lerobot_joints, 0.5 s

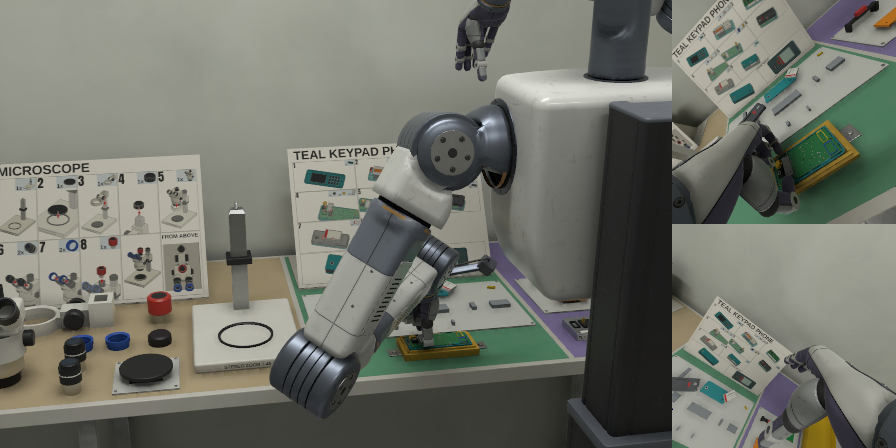R joints 115 15 -84 92 -101 93 -104, 543 29 1251, 0 0 -100, 100 0 0, 96, tips 15 -12 123, 21 106 124, 4 106 125, -13 107 122, -28 104 102. L joints -10 33 -32 133 -4 -76 45, 366 160 807, 1 -1 -100, -100 2 -1, 21, tips 17 -22 107, 17 -71 108, 7 -44 70, -10 -41 62, -21 -40 56. Torso joints 731. Base. Camera -1024 553 1530, 93 -16 -33, -17 -99 -1
{"right_j1.pos": 115.5, "right_j2.pos": 14.6, "right_j3.pos": -84.1, "right_j4.pos": 91.6, "right_j5.pos": -101.0, "right_j6.pos": 93.2, "right_j7.pos": -103.9, "right_grip.pos": 100, "right_thumb_x.pos": 14.9, "right_thumb_y.pos": -12.0, "right_thumb_z.pos": 123.1, "right_index_x.pos": 21.1, "right_index_y.pos": 105.6, "right_index_z.pos": 124.2, "right_middle_x.pos": 3.9, "right_middle_y.pos": 106.3, "right_middle_z.pos": 125.3, "right_ring_x.pos": -12.5, "right_ring_y.pos": 106.7, "right_ring_z.pos": 121.6, "right_little_x.pos": -28.1, "right_little_y.pos": 104.4, "right_little_z.pos": 102.2, "left_j1.pos": -10.3, "left_j2.pos": 32.9, "left_j3.pos": -32.2, "left_j4.pos": 132.7, "left_j5.pos": -4.3, "left_j6.pos": -76.1, "left_j7.pos": 44.9, "left_grip.pos": 21, "left_thumb_x.pos": 16.6, "left_thumb_y.pos": -21.9, "left_thumb_z.pos": 106.8, "left_index_x.pos": 17.0, "left_index_y.pos": -71.4, "left_index_z.pos": 108.1, "left_middle_x.pos": 6.7, "left_middle_y.pos": -43.7, "left_middle_z.pos": 70.2, "left_ring_x.pos": -9.6, "left_ring_y.pos": -41.2, "left_ring_z.pos": 62.2, "left_little_x.pos": -21.4, "left_little_y.pos": -39.6, "left_little_z.pos": 56.3, "t1.pos": 730.9, "forward.pos": 0.0, "left.pos": 0.0, "turn_left.pos": 0.0}

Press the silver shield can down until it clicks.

{"right_j1.pos": 115.5, "right_j2.pos": 14.6, "right_j3.pos": -84.1, "right_j4.pos": 91.6, "right_j5.pos": -101.0, "right_j6.pos": 93.2, "right_j7.pos": -103.9, "right_grip.pos": 100, "right_thumb_x.pos": 14.9, "right_thumb_y.pos": -12.0, "right_thumb_z.pos": 123.1, "right_index_x.pos": 21.1, "right_index_y.pos": 105.6, "right_index_z.pos": 124.3, "right_middle_x.pos": 3.9, "right_middle_y.pos": 106.3, "right_middle_z.pos": 125.3, "right_ring_x.pos": -12.6, "right_ring_y.pos": 106.7, "right_ring_z.pos": 121.6, "right_little_x.pos": -28.1, "right_little_y.pos": 104.4, "right_little_z.pos": 102.2, "left_j1.pos": -9.8, "left_j2.pos": 34.3, "left_j3.pos": -30.7, "left_j4.pos": 133.6, "left_j5.pos": -2.1, "left_j6.pos": -77.5, "left_j7.pos": 44.1, "left_grip.pos": 21, "left_thumb_x.pos": 16.4, "left_thumb_y.pos": -22.0, "left_thumb_z.pos": 107.1, "left_index_x.pos": 16.7, "left_index_y.pos": -71.4, "left_index_z.pos": 108.0, "left_middle_x.pos": 6.7, "left_middle_y.pos": -43.6, "left_middle_z.pos": 74.1, "left_ring_x.pos": -9.6, "left_ring_y.pos": -40.0, "left_ring_z.pos": 65.7, "left_little_x.pos": -21.5, "left_little_y.pos": -38.8, "left_little_z.pos": 59.8, "t1.pos": 730.9, "forward.pos": 0.0, "left.pos": -0.2, "turn_left.pos": 0.0}
